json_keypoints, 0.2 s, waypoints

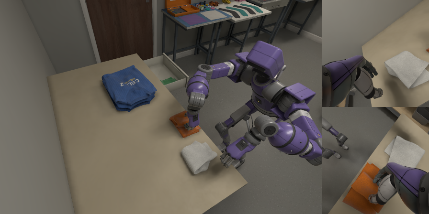R 605 -50 867, 0 -67 -74, -1 74 -67, 36, tips 15 21 125, 21 72 125, 4 72 125, -13 73 122. L 604 267 932, 0 0 -100, -100 0 0, 42, tips 15 -18 124, 21 -75 126, 4 -76 125, -13 -76 122. Base. Camera 1080 469 1697, -34 -60 -73, -88 48 2
{"right": {"points": [604.8, 30.2, 956.0, 604.8, -70.8, 885.3, 604.4, -29.2, 848.0], "thumb": [14.9, 21.4, 124.5], "index": [21.0, 72.1, 125.4], "middle": [3.6, 72.4, 125.0], "ring": [-13.0, 72.7, 122.1]}, "left": {"points": [603.6, 266.6, 1052.3, 573.1, 266.6, 932.2, 635.0, 266.7, 932.4], "thumb": [15.2, -18.5, 124.3], "index": [20.8, -74.9, 125.6], "middle": [3.8, -75.7, 125.4], "ring": [-12.7, -76.3, 121.7]}, "base": [0.0, 0.0, 0.000]}

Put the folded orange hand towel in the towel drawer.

{"right": {"points": [604.0, 30.1, 956.7, 604.7, -72.7, 887.3, 604.1, -25.8, 846.0], "thumb": [14.9, 17.6, 124.5], "index": [21.0, 76.0, 125.4], "middle": [3.6, 76.2, 125.0], "ring": [-13.0, 76.6, 121.6]}, "left": {"points": [604.5, 265.7, 1052.8, 573.6, 266.1, 932.9, 634.7, 266.2, 932.7], "thumb": [15.3, -18.3, 124.3], "index": [20.7, -75.0, 125.6], "middle": [3.9, -75.8, 125.3], "ring": [-12.8, -76.8, 121.7]}, "base": [-0.2, -0.5, 0.000]}
